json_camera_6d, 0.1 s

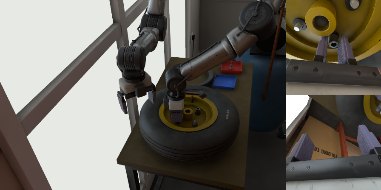R -16 27 939, 10 80 59, 90 -32 29, 94. L 134 85 1095, 10 80 59, -11 59 -80, 24. Camera 837, -10 -80 -59
{"right": {"position": [-0.016, 0.027, 0.939], "rotation": [-0.427, -0.499, 0.754, 0.899, -0.324, 0.295], "gripper": 0.094}, "left": {"position": [0.134, 0.085, 1.095], "rotation": [0.990, -0.016, -0.143, -0.106, 0.594, -0.798], "gripper": 0.024}}

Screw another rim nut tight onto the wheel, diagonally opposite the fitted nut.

{"right": {"position": [-0.016, 0.028, 0.939], "rotation": [-0.428, -0.500, 0.753, 0.898, -0.325, 0.295], "gripper": 0.094}, "left": {"position": [0.135, 0.086, 1.093], "rotation": [0.906, -0.316, 0.281, 0.411, 0.504, -0.760], "gripper": 0.024}}
